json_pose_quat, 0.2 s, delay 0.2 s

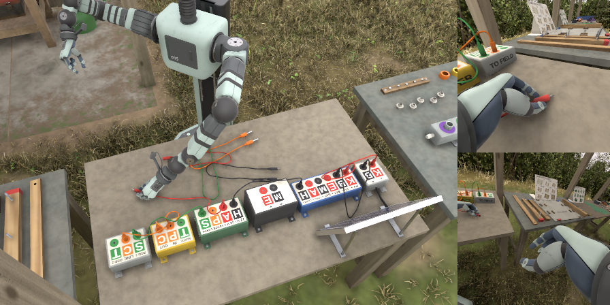R 350 -368 255, 5 53 -85, 99 -10 0, 14, tips 12 21 104, 13 58 105, 6 36 62, -8 34 55. L 623 71 11, 9 -69 -71, -99 -13 0, 4, tips 14 -28 105, 13 -53 106, 6 -36 62, -8 -34 55. Base. Camera 1078 703 1238, -52 -27 -81, -46 89 0
{"right": {"position": [0.350, -0.368, 0.255], "rotation": [0.185, -0.714, -0.644, -0.204], "gripper": 0.014, "thumb": [0.012, 0.021, 0.104], "index": [0.013, 0.058, 0.105], "middle": [0.006, 0.036, 0.062], "ring": [-0.008, 0.034, 0.055]}, "left": {"position": [0.623, 0.071, 0.011], "rotation": [0.250, 0.697, -0.609, 0.284], "gripper": 0.004, "thumb": [0.014, -0.028, 0.105], "index": [0.013, -0.053, 0.106], "middle": [0.006, -0.036, 0.062], "ring": [-0.008, -0.034, 0.055]}, "base": [0.000, 0.000, 0.000]}

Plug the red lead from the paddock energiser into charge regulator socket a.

{"right": {"middle": [0.005, 0.036, 0.062]}, "left": {"position": [0.623, 0.071, 0.009], "rotation": [0.250, 0.698, -0.609, 0.284], "gripper": 0.000, "thumb": [0.014, -0.040, 0.101], "index": [0.014, -0.042, 0.102], "middle": [0.006, -0.036, 0.061], "ring": [-0.008, -0.034, 0.054]}}
